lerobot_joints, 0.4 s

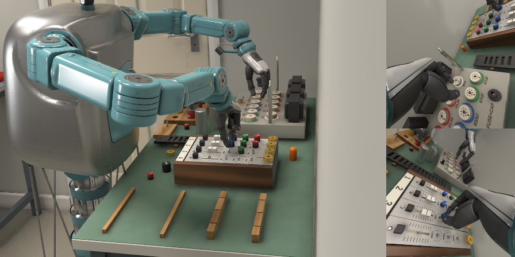R joints 88 34 -94 109 74 -47 9, 446 -23 111, 0 0 -100, 36 93 0, 4, tips 16 34 124, 16 60 125, 6 45 63. L joints 66 76 -65 109 84 -50 -4, 485 331 132, 0 0 -100, -82 57 0, 12, tips 15 -28 124, 15 -66 125, 7 -44 74. Torso joints 306. Base. Camera 675 -1302 643, -23 90 -36, 97 23 -6
{"right_j1.pos": 88.2, "right_j2.pos": 34.4, "right_j3.pos": -94.1, "right_j4.pos": 109.3, "right_j5.pos": 74.3, "right_j6.pos": -47.1, "right_j7.pos": 9.3, "right_grip.pos": 4, "right_thumb_x.pos": 15.9, "right_thumb_y.pos": 34.2, "right_thumb_z.pos": 123.8, "right_index_x.pos": 16.0, "right_index_y.pos": 60.4, "right_index_z.pos": 125.4, "right_middle_x.pos": 6.4, "right_middle_y.pos": 45.2, "right_middle_z.pos": 62.6, "left_j1.pos": 66.2, "left_j2.pos": 75.7, "left_j3.pos": -64.9, "left_j4.pos": 109.1, "left_j5.pos": 83.8, "left_j6.pos": -50.5, "left_j7.pos": -3.9, "left_grip.pos": 12, "left_thumb_x.pos": 15.1, "left_thumb_y.pos": -28.1, "left_thumb_z.pos": 124.3, "left_index_x.pos": 15.2, "left_index_y.pos": -66.3, "left_index_z.pos": 125.4, "left_middle_x.pos": 6.6, "left_middle_y.pos": -43.6, "left_middle_z.pos": 73.8, "t1.pos": 305.6, "forward.pos": 0.0, "left.pos": 0.0, "turn_left.pos": 0.0}

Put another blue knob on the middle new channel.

{"right_j1.pos": 87.6, "right_j2.pos": 34.4, "right_j3.pos": -94.3, "right_j4.pos": 109.3, "right_j5.pos": 73.3, "right_j6.pos": -46.8, "right_j7.pos": 9.9, "right_grip.pos": 1, "right_thumb_x.pos": 17.2, "right_thumb_y.pos": 45.0, "right_thumb_z.pos": 120.3, "right_index_x.pos": 17.0, "right_index_y.pos": 50.2, "right_index_z.pos": 121.7, "right_middle_x.pos": 6.4, "right_middle_y.pos": 45.2, "right_middle_z.pos": 62.4, "left_j1.pos": 66.2, "left_j2.pos": 75.7, "left_j3.pos": -64.9, "left_j4.pos": 109.1, "left_j5.pos": 83.8, "left_j6.pos": -50.5, "left_j7.pos": -3.9, "left_grip.pos": 13, "left_thumb_x.pos": 15.1, "left_thumb_y.pos": -28.1, "left_thumb_z.pos": 124.3, "left_index_x.pos": 15.4, "left_index_y.pos": -66.2, "left_index_z.pos": 125.3, "left_middle_x.pos": 6.6, "left_middle_y.pos": -43.7, "left_middle_z.pos": 73.7, "t1.pos": 305.6, "forward.pos": 0.0, "left.pos": -0.1, "turn_left.pos": 0.0}
